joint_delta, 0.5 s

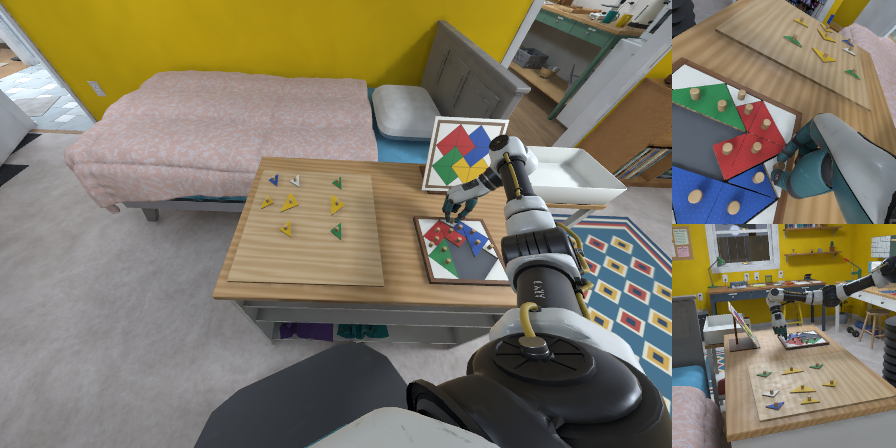R joints 39 58 53 80 -106 -79, 391 -587 34, -20 2 -98, 51 86 -9, 1, tips 15 35 125, 16 59 126, 6 44 72, -10 41 64, -21 39 58. Torso joints 249. Base. Camera 123 -38 579, 56 -27 -79, -39 -92 4

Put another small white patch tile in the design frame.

R451528523578544486499t500503500i500497500m500500500r500500501l500500500 B500500500
